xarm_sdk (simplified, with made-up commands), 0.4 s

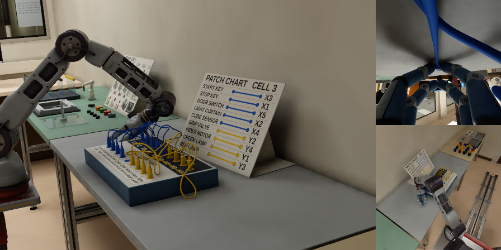R 729 -65 27, -60 56 -57, -69 -73 2, 9, tips 18 -12 146, 18 13 146, -18 5 146, -18 -8 146. Base. Camera 219 -1824 510, 41 88 -23, 90 -43 -6
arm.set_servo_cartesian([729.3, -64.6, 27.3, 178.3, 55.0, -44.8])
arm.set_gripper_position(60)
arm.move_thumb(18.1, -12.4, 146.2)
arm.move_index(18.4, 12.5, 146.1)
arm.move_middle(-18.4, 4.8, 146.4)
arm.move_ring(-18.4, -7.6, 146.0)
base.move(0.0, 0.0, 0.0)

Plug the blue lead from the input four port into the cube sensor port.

arm.set_servo_cartesian([728.3, -63.6, 71.7, 181.0, 49.8, -41.1])
arm.set_gripper_position(0)
arm.move_thumb(18.1, -8.7, 144.6)
arm.move_index(18.4, 7.2, 144.4)
arm.move_middle(-18.4, -0.1, 144.1)
arm.move_ring(-18.4, -3.1, 144.0)
